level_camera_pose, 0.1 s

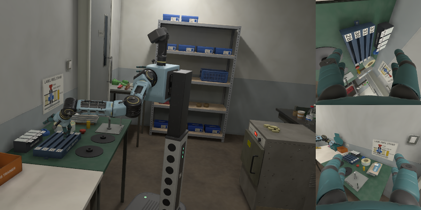R -117 271 2176, -86 7 -51, -51 -5 86, 112, tips 19 -66 131, 19 66 131, -19 66 131, -19 -66 131. L -511 517 1353, -49 72 49, -82 -57 1, 112, tips 19 66 131, 19 -66 131, -19 -66 131, -19 66 131. Base. Camera 1533, 2 25 97, 100 -8 0
R471568794414507449449495586112t500500500i500500500m500500500r500500500 L372629588451572549418443501112t500500500i500500500m500500500r500500500 B500500500

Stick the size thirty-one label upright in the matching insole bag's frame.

L373629588 B502500499
